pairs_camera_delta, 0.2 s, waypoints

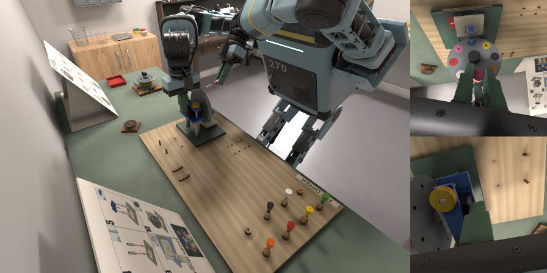R -73 -95 722, 3 77 64, -83 37 -42, 0. L 52 -199 751, -40 90 17, 38 33 -87, 14. Base. Camera 522, -3 -77 -64

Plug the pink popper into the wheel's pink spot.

R: position x=+1 y=+0 z=+0 rotation rx=+0.1 ry=+0.0 rz=-0.1 | L: position x=-2 y=+21 z=+41 rotation rx=+4.0 ry=-7.9 rz=+3.0 grip=-14 | base forward=+0 left=+0 turn_left=+0.0
